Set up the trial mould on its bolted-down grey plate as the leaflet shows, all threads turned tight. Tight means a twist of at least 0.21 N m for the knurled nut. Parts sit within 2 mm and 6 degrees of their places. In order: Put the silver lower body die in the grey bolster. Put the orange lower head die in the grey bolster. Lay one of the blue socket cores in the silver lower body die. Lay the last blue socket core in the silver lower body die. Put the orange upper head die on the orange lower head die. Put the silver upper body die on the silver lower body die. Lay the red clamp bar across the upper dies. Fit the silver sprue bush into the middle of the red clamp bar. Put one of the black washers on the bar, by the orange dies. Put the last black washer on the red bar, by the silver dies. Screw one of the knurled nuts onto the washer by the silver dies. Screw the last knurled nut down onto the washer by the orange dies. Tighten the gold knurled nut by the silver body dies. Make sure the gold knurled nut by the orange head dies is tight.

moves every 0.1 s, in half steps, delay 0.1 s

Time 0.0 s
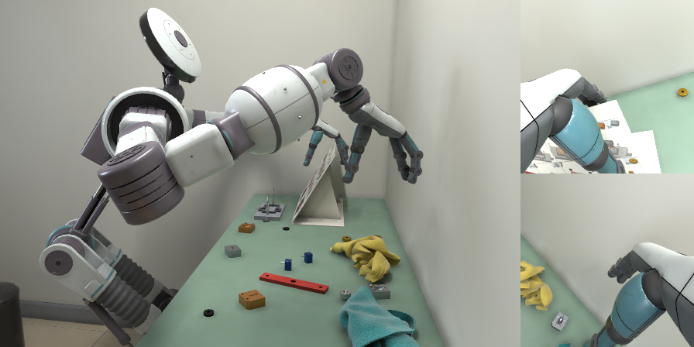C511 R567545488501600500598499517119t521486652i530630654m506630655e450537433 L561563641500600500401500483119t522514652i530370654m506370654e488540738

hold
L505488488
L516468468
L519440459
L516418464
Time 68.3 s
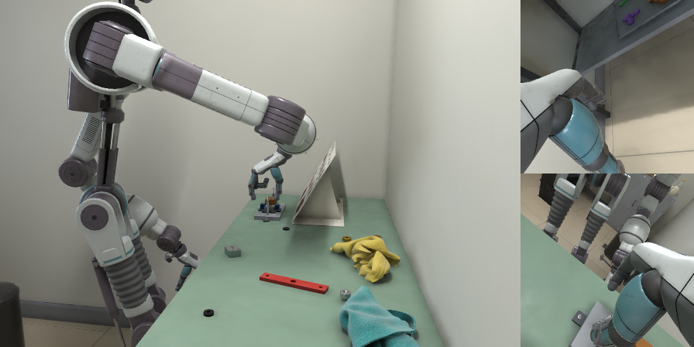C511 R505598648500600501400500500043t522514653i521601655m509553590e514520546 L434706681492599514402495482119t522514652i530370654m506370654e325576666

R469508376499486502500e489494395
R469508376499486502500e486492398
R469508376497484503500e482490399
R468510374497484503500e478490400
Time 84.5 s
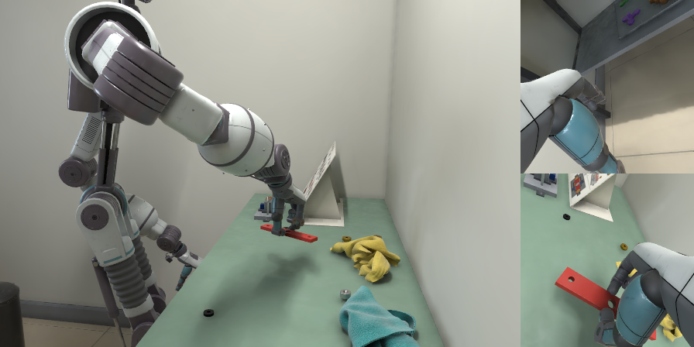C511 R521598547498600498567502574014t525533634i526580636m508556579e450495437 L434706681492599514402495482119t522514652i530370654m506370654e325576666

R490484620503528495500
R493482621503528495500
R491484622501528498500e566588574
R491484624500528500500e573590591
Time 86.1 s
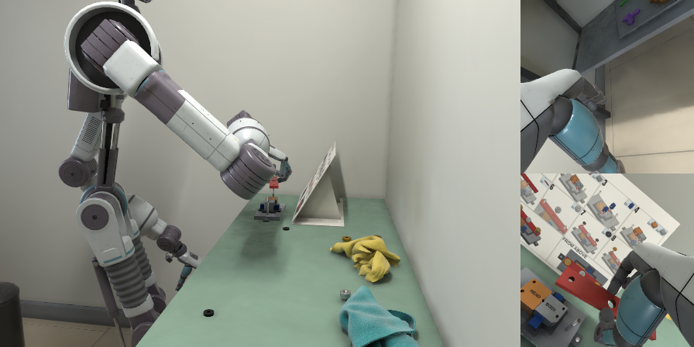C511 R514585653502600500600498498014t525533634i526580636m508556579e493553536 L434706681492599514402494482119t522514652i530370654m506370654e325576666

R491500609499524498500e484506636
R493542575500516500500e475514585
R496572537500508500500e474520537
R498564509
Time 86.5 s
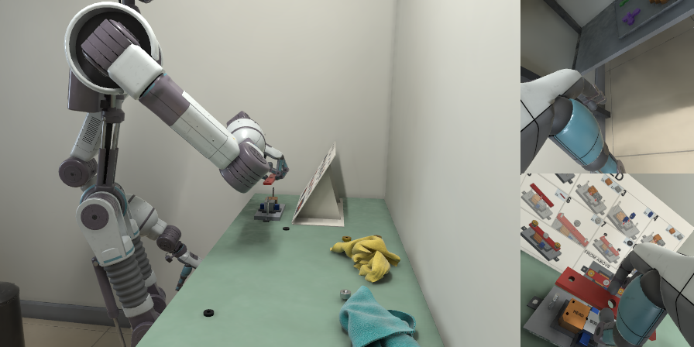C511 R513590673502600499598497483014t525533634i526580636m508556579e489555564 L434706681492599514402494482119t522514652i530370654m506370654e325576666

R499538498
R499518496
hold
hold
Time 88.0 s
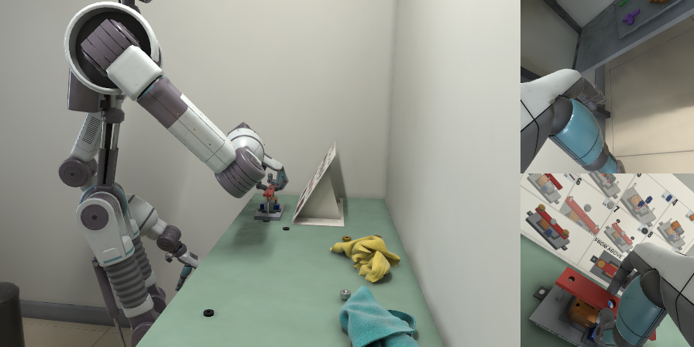C511 R512599673500600500599500485014t525533634i526580636m508556579e486559563 L434706681492599514402495482119t522514652i530370654m506370654e325576666

R500508500
hold
hold
hold
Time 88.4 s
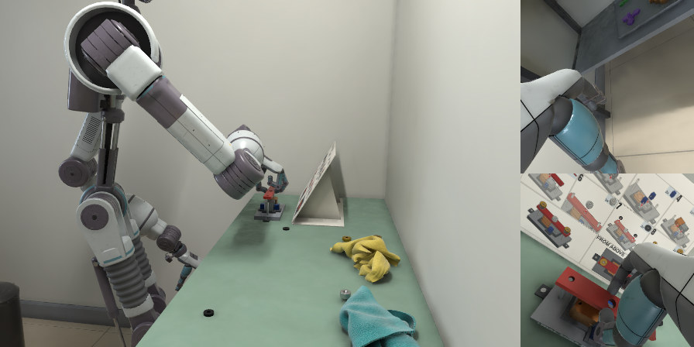C511 R512601674500600501599500486014t525533634i526580636m508556579e485560562 L434706681492599514402495482119t522514652i530370654m506370654e325576666

hold
hold
R498496501
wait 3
R501504502
R501512502
R498518501
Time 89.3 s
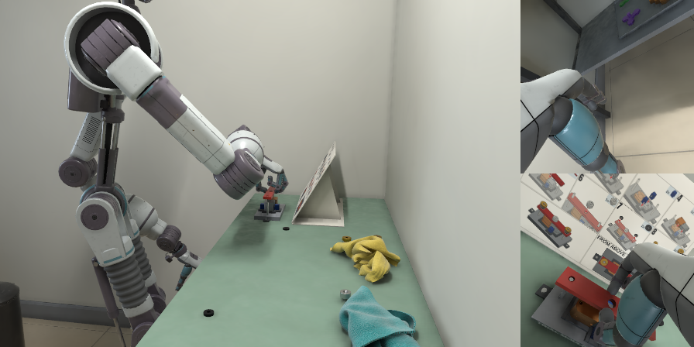C511 R512602674500600501599500486014t525533634i526580636m508556579e485560562 L434706681492599514402495482119t522514652i530370654m506370654e325576666

R500518500e499502498
R500520500e499500498
R500518500e498502499
R498516499
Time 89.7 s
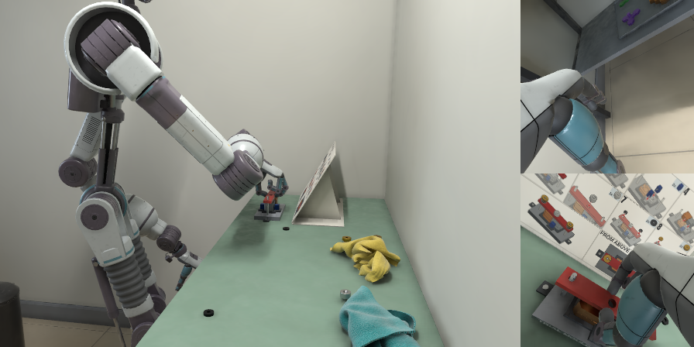C511 R512606674500600501599500485014t525533634i526580636m508556579e484560562 L434706681492599514402495482119t522514652i530370654m506370654e325576666

hold
R499514498498500501500t501518492i504479489
hold
hold
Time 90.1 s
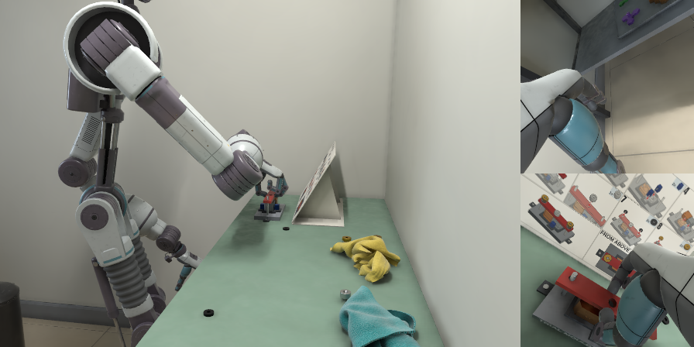C511 R512606674501600501599500485014t525533633i526580635m508556579e484560562 L434706681492599514402494482119t522514652i530370654m506370654e325576666

R499506498
R499500498
R500498500
R501494502499500498500
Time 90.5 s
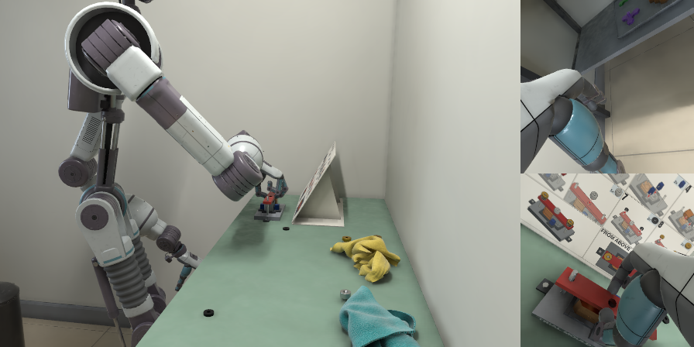C511 R512607674500600501599500485014t525533634i526580636m508556579e484561562 L434706681492599514402494482119t522514652i530370654m506370654e325576666

R498504501
R498512499
R499508498
hold
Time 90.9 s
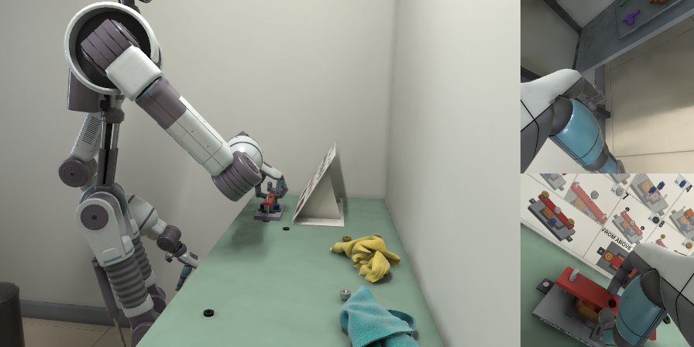C511 R512608674501600501599499485014t525533634i526580635m508556579e484561562 L434706681492599514402495482119t522514652i530370654m506370654e325576666

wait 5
R500504500t500515494i503483491
R500506500t500506498i501493497
Rt500499500i500500501
R500502500i500501500
R502488499t500499500
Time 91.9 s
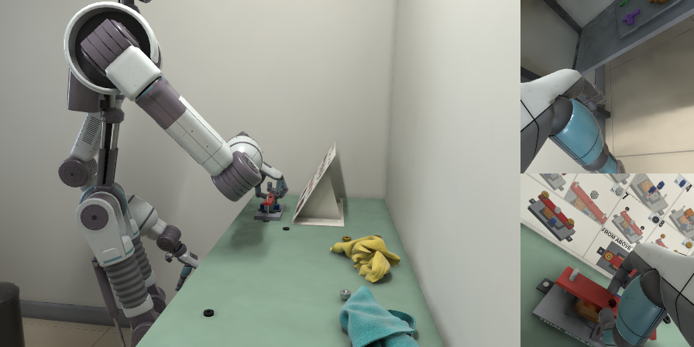C511 R512608674501600501599499485015t525533634i526580635m508556579e483561562 L434706681492599514402495482119t522514652i530370654m506370654e325576666

R502466499t500499500i500501500
R501430498t500497500i500502500e522478504
R500406492t500494500i499507500m500499505e530470502
R510418455t500492501i499510500m500500507e528476469
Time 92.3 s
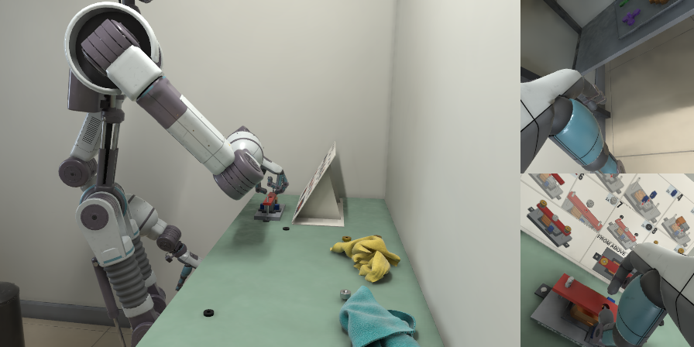C511 R512600674501600501599499485018t525531634i526582636m508556579e486559562 L434706681492599514402495482119t522514652i530370654m506370654e325576666

R517446418t498491505i498510502m500500507e522488429
R525480388t499495504i499507503m500500507e513496398
R528500377500502500500t499498501i499503502m500499506e504498382
R527510375m500499505e496494376
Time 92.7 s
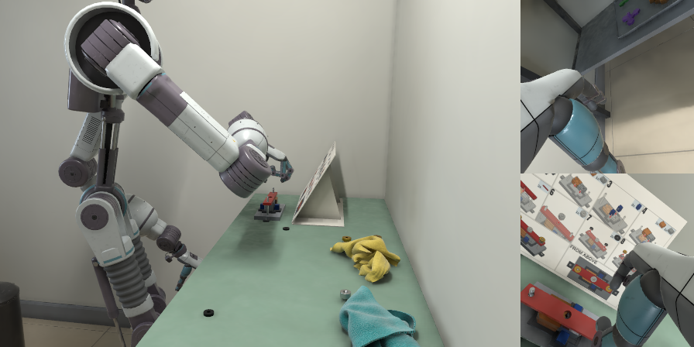C511 R515587658501600501599499485033t524521638i524594638m508555587e491556549 L434706681492599514402495482119t522514652i530370654m506370654e325576666

R526512377e490490376
R526512377e486486377
R526514377m500500501e482482378
R526512377498502501500e476474380
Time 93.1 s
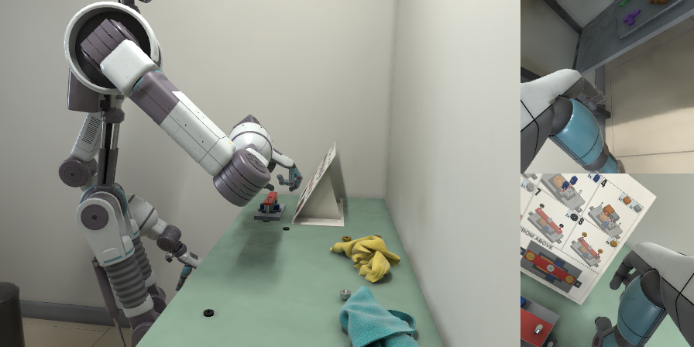C511 R521589631501600501599499485033t524521637i524594638m508554592e489554521 L434706681492599514402495482119t522514652i530370654m506370654e325576666

R526510377e471468381
R526512379e466462381
R525514380e461460384
R526510379e458452387
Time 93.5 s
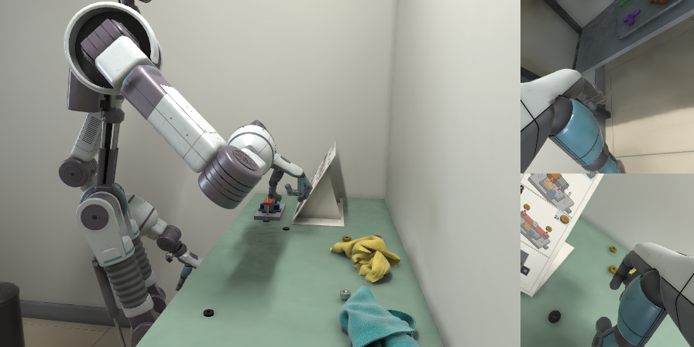C511 R527592604501600500599499484033t524521637i524594638m508554593e482547494 L434706681492599514402494482119t522514652i530370654m506370654e325576666

R524512378e453448393
R526512377e451444398
R526512377e448440405
R526512379e448436411
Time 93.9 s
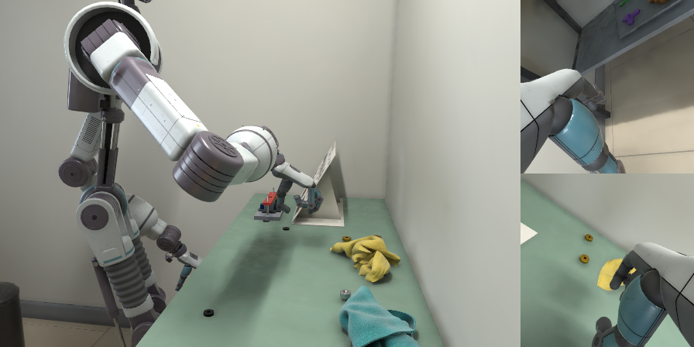C511 R532595578501600500599499484033t524521637i524594638m508554593e472536470 L434706681492599514402495482119t522514652i530370654m506370654e325576666

R526510379499502498500e449432419
R524510378e447432426
R524512378e446432433
R526512377e449432442
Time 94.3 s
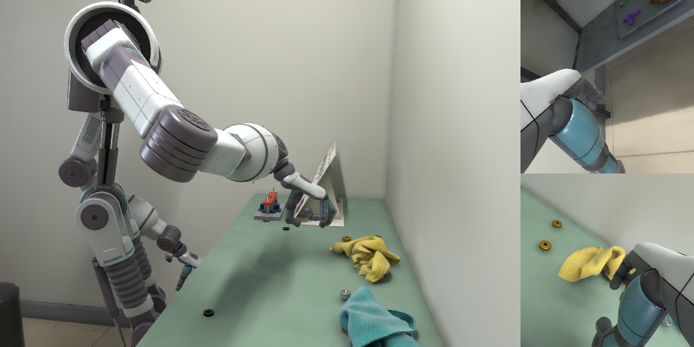C511 R538597551502600500599498483033t524521637i524594638m508554593e461521452 L434706681492599514402495482119t522514652i530370654m506370654e325576666

R526510379e452434450
R526510379e455436455
R526514379
R526510379
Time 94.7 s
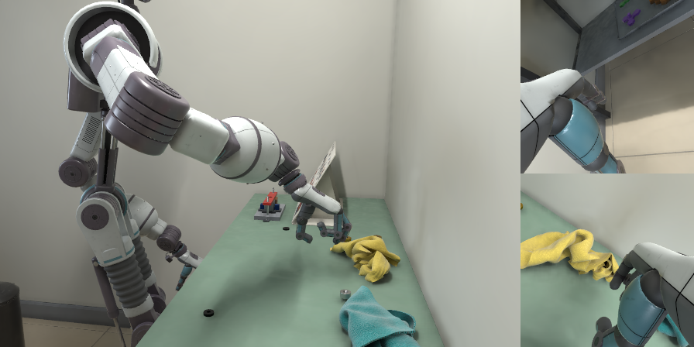C511 R544600524502600500599498483033t524521637i524594638m508554593e450507441 L434706681492599514402495482119t522514652i530370654m506370654e325576666

R526510379
R522522387
R519530404
R512534442499502498500
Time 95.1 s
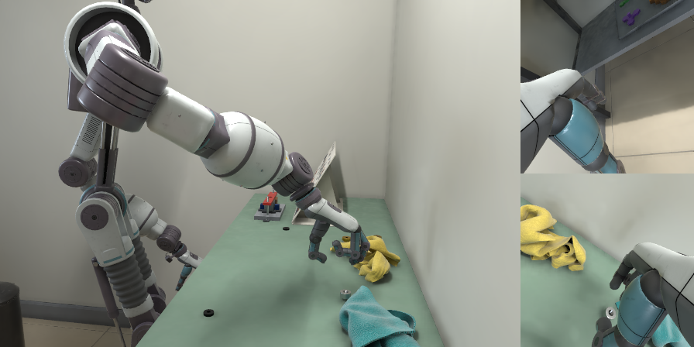C511 R549603498501600500599499483033t524521637i524594638m508554593e443497435 L434706681492599514402495482119t522514652i530370654m506370654e325576666

R506536477
R501522496
R501508502
hold
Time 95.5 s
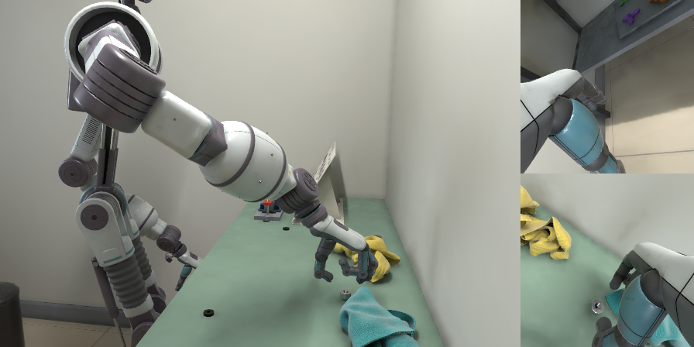C511 R551610490502600500598498483033t524521637i524594638m508554593e442498435 L434706681492599514402494482119t522514652i530370654m506370654e325576666

hold
R501508502t501502497i501498497
R505518503t501506497i501495497
R506534505t500509497i501492498
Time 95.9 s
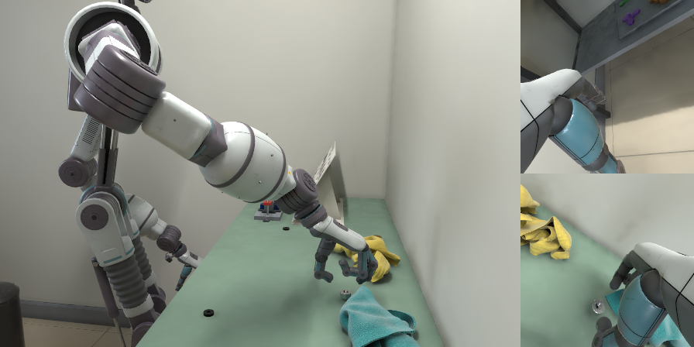C511 R551610490502600499598498483032t524522636i524594637m508554593e443499435 L434706681492599514402495482119t522514652i530370654m506370654e325576666

R505544503t500511499i501491500
R503540503i501490500e514520511
R502526499i501490500
R504510501t500505500i501494500
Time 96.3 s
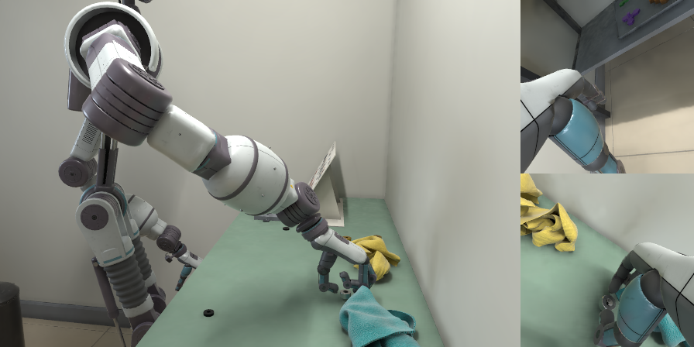C511 R552619491502600500598498483015t524533633i525583636m508554593e445504438 L434706681492599514402494482119t522514652i530370654m506370654e325576666

Rt500506500i501496500
Rt500497499i500498499
R498500501t501501497i501492496m500500497
R500500500t501507495i502487493m500499496
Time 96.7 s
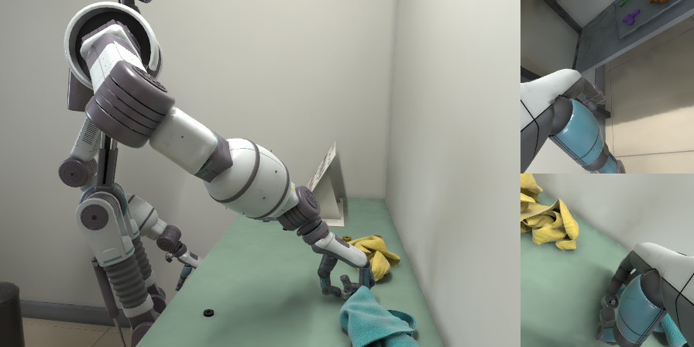C511 R552620491502600499598498483010t524536634i526578636m508554593e446505438 L434706681492599514402495482119t522514652i530370654m506370654e325576666

Rt501510496m500500496
Rt501512496i502487495m500500496
R498500501m500500496
R500500500i503486494m500500496
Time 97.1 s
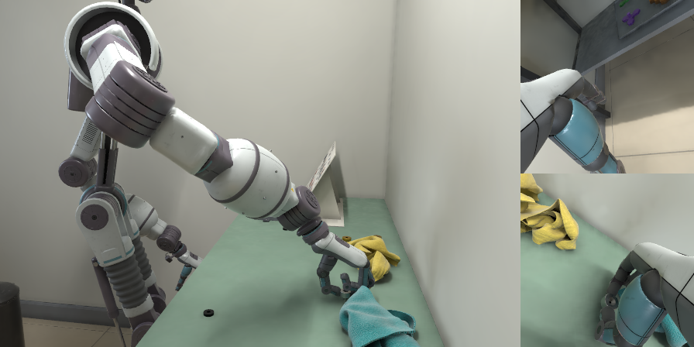C511 R552620491502600499598498483009t525536632i526576635m508554588e446505438 L434706681492599514402495482119t522514652i530370654m506370654e325576666

R502498499m500500496
R500482500
R498462501500498500500m500500496
R497430509500496500500
